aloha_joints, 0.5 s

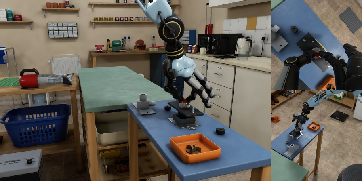R joints -30 44 -24 102 52 23 26, 816 180 963, 35 12 -93, 54 -84 9, 7, tips 0 -15 174, 30 95 176, 0 16 177, -30 94 176. Torso joints 574. Camera 283 -452 1204, 44 86 -25, 89 -46 -2
[-0.531, 0.764, -0.424, 1.772, 0.900, 0.399, 0.459, 0.05, 0.000, -0.015, 0.174, 0.030, 0.095, 0.176, 0.000, 0.016, 0.177, -0.030, 0.094, 0.176, 0.574]

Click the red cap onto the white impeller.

[-0.539, 0.762, -0.432, 1.774, 0.898, 0.400, 0.471, 0.08, 0.000, -0.018, 0.174, 0.030, 0.097, 0.175, 0.000, 0.019, 0.177, -0.030, 0.096, 0.175, 0.574]
